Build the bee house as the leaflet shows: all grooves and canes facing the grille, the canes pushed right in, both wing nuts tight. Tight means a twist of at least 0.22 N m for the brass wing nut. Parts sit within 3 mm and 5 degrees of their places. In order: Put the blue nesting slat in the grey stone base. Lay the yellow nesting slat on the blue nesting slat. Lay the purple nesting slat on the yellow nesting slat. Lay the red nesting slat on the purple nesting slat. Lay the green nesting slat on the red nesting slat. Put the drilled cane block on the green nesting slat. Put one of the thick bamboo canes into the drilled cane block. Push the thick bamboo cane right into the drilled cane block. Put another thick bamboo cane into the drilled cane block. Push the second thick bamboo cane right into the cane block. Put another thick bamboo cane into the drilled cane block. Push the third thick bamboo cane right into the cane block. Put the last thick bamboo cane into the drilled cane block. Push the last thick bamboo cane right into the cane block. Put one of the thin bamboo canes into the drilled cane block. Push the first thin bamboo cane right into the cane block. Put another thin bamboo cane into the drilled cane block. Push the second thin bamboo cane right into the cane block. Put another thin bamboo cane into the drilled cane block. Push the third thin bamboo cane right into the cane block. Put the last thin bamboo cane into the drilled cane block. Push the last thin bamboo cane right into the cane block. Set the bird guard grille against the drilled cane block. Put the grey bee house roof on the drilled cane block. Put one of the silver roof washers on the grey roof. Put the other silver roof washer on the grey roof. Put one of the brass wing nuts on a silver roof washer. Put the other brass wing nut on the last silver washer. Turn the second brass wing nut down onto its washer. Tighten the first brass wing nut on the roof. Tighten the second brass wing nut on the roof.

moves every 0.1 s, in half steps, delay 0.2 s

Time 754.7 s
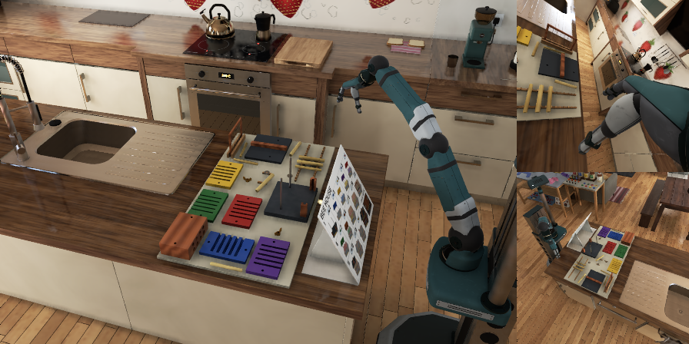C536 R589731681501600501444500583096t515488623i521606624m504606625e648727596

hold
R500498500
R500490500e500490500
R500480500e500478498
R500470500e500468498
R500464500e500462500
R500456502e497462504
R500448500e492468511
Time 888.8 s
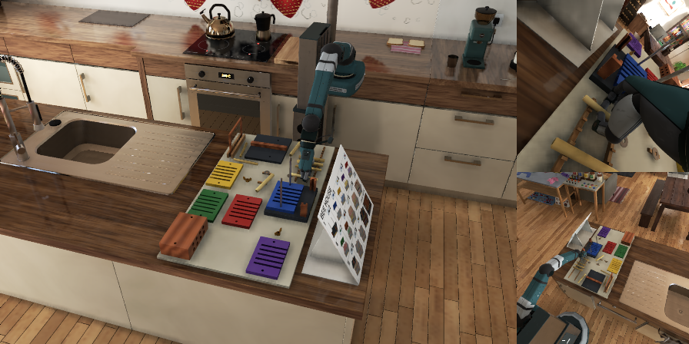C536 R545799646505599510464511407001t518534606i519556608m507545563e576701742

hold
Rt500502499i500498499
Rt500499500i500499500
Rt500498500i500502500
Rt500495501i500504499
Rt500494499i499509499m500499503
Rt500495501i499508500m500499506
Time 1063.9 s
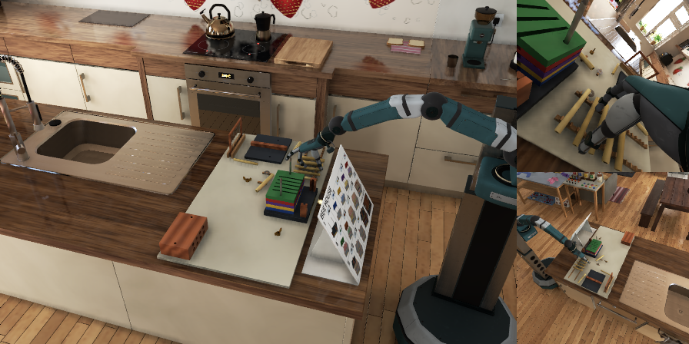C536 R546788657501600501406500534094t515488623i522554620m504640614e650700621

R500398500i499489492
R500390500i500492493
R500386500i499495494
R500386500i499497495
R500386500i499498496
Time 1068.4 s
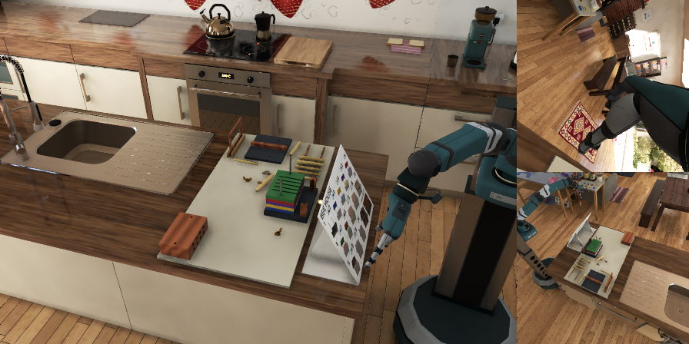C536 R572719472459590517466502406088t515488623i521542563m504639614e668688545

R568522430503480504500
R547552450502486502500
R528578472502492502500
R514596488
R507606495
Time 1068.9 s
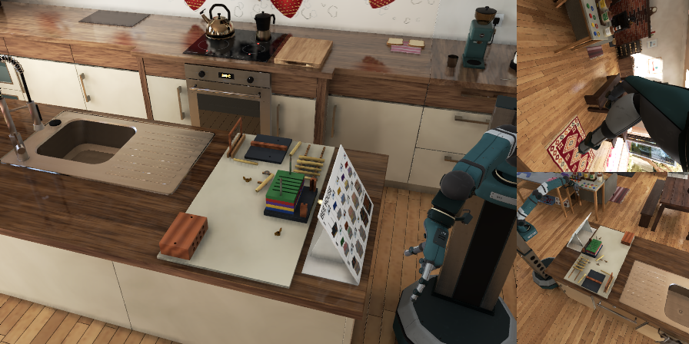C536 R591725450451587510487504401088t515488623i521542563m504639614e676686539

R502612498
R502612498500500500500
R502606500
R500592500
R500568500
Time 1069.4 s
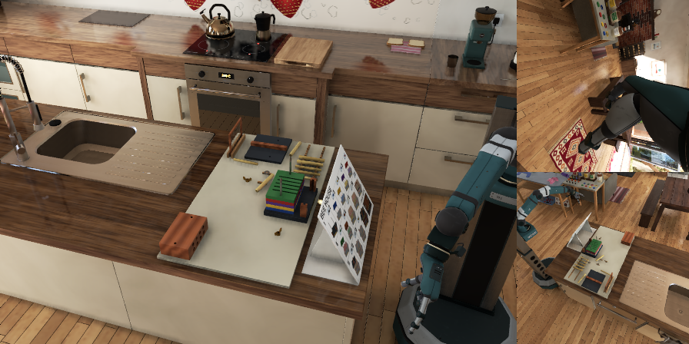C536 R592750449451587510489505401088t515488623i521542563m504639614e676688538

R500542498
R502518500
R502506500
hold
hold
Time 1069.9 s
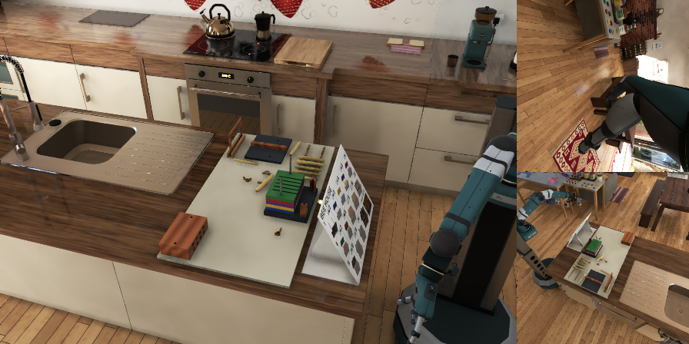C536 R592769449451586510489505401088t515488623i521542563m504639614e674693535

B502500500
B507500501
B514500502
B521500503
B529500504
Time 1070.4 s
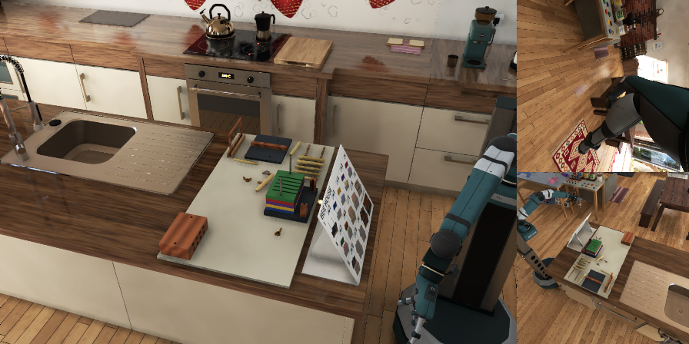C536 R592769447451586509489504401088t515488623i521542563m504639614e673693534

B536500505
B542500506
B548500507
B554500508
B559501509
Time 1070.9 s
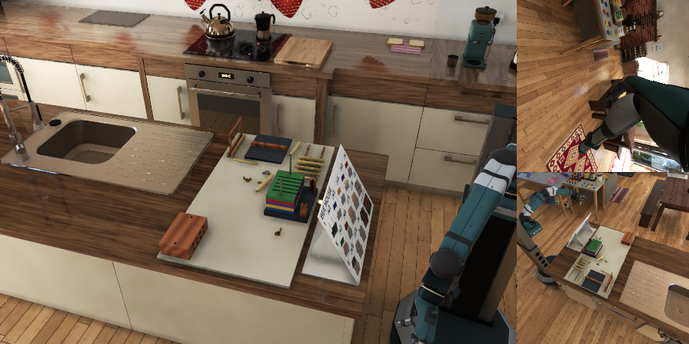C536 R588769430451586509490504401088t515488623i521542563m504639614e667693519

B563501510
B566501509
B570501509
B571501510
B573501510
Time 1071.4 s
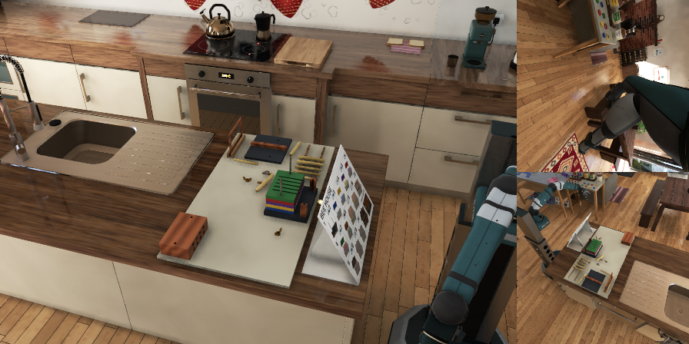C536 R579769393450586507494504400088t515488623i521542563m504639614e657693487

B573501510
B572501510
B570500509
B569500509
B567501510
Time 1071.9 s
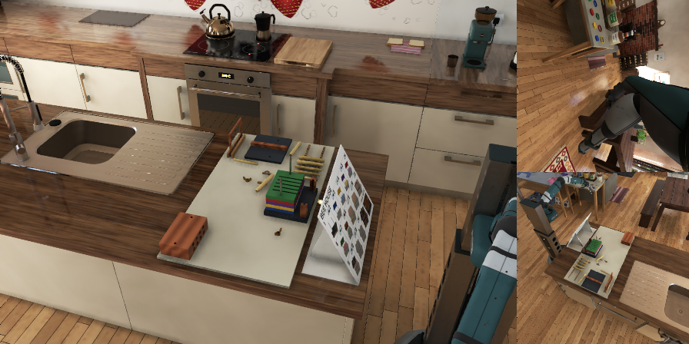C536 R571770351450587505498505400088t515488623i521542563m504639614e645693449

B563501511
B558500508
B553500506
B548500507
B542500507
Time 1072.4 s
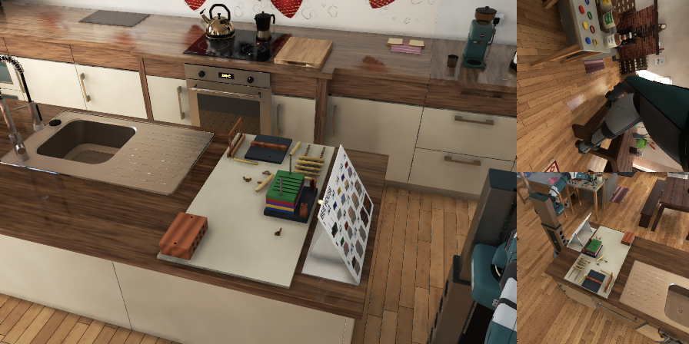C536 R564770316450587503501505400088t515488623i521542563m504639614e635693415

B535500506
B528500505
B521500504
B514500502
B507500501
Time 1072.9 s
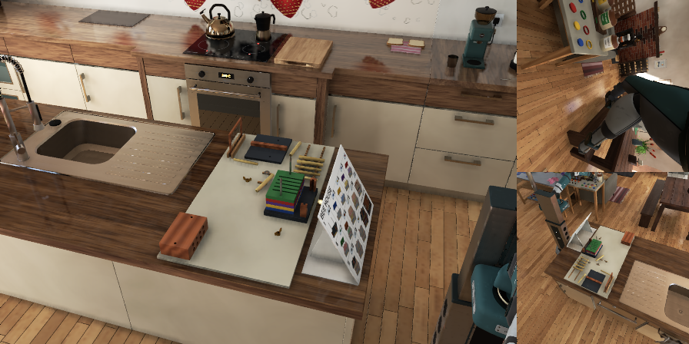C536 R562770295450587502503505400088t515488623i521542563m504639614e630693394

B505500496
B512500487
B522500476
R497506496 B533499465
R496504499 B542498454
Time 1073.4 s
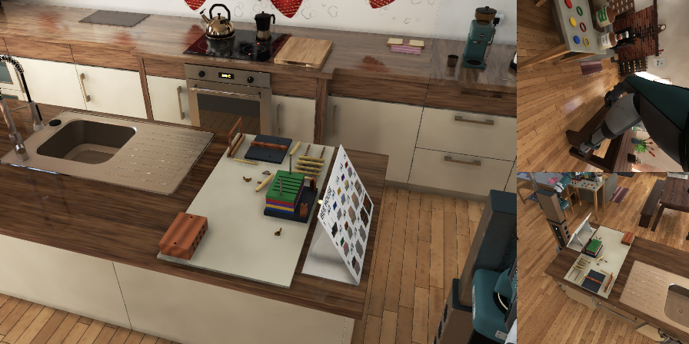C536 R558769292450586503502504400088t515488623i521542563m504639614e627693389

R496500501 B550498447
B556497441
B561496434
B566496430
R496500501 B568496430
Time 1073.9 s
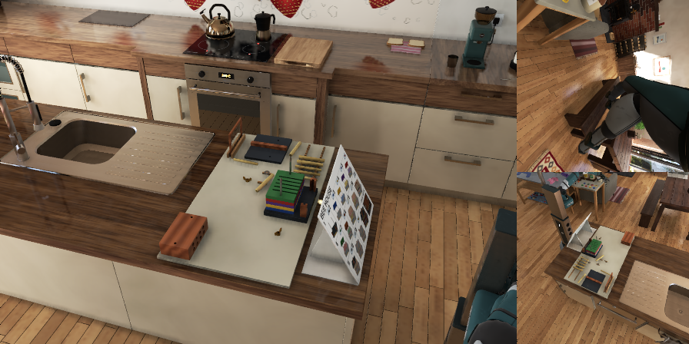C536 R520769293451586511485505401088t515488623i521542563m504639614e605693377

B569495428
B568495428
B565496433
B561496437
B555497442
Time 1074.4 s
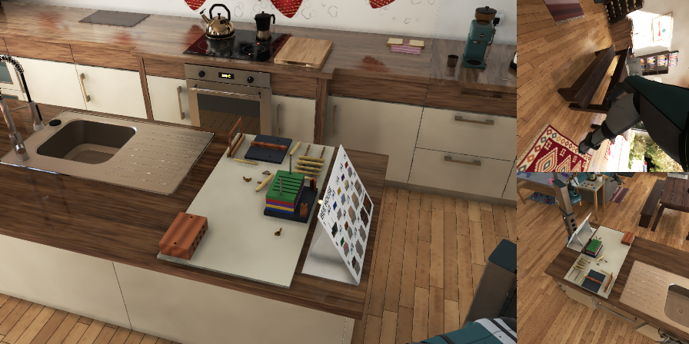C536 R458769310457586525457505410088t515488623i521542563m504639614e567693366

R502500502 B548497450
B539498459
B530498469
R502498498 B520499480
B510499491
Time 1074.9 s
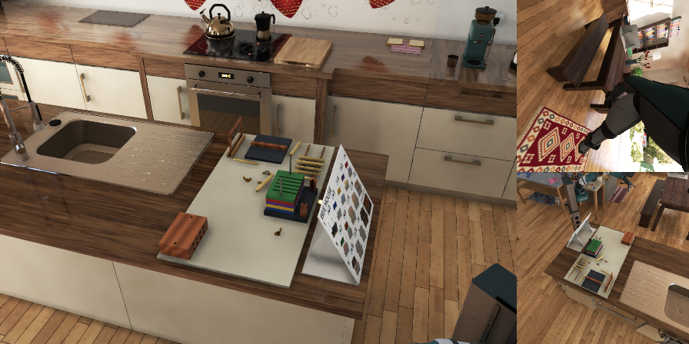C536 R421770331462587533440505420088t515488623i521542563m504639614e537693365

R504498499 B503499495
B503499490
B506499480
R496502501 B509499471
B511499464
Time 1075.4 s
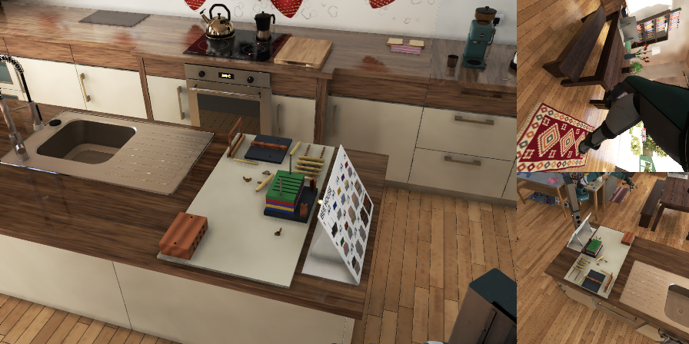C536 R416769337464586535437504423088t515488623i521542563m504639614e531693365

R500498502 B514499457
B516499450
B518498444
R500502502 B520498438
B523498433
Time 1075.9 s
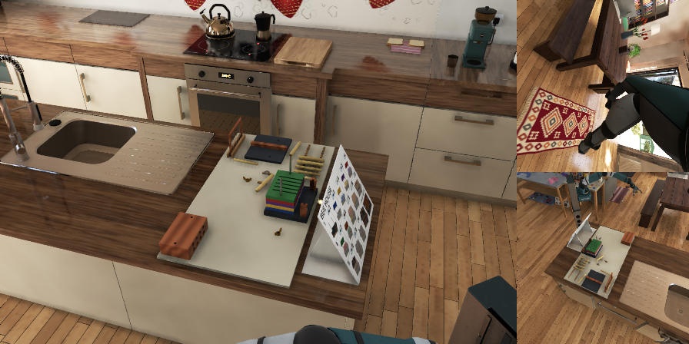C536 R402769367470586540425505434088t515488623i521542563m504639614e522693376

B524498430
B525498425
R500500502 B525497421
B526497420
B527497420
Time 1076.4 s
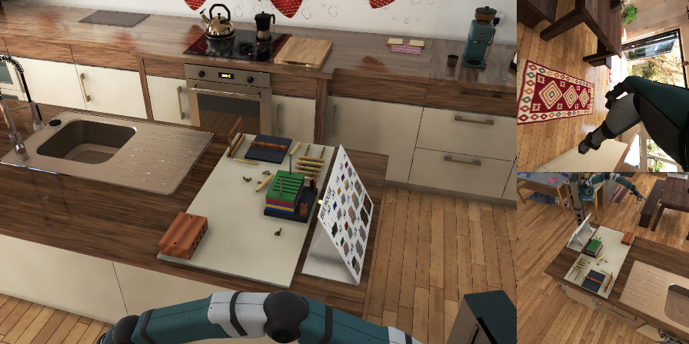C536 R391769416481586546411505454088t515488623i521542563m504639614e509693396

B526497421
B525497422
B525498425
B524498429
B523498431
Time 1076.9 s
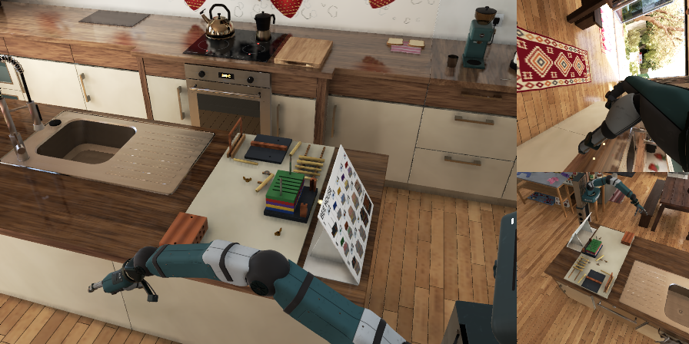C536 R397769485497586550401505487088t515488623i521542563m504639614e502693424

B521498435
B519498442
B517498448
R500498498 B515498455
B512499462
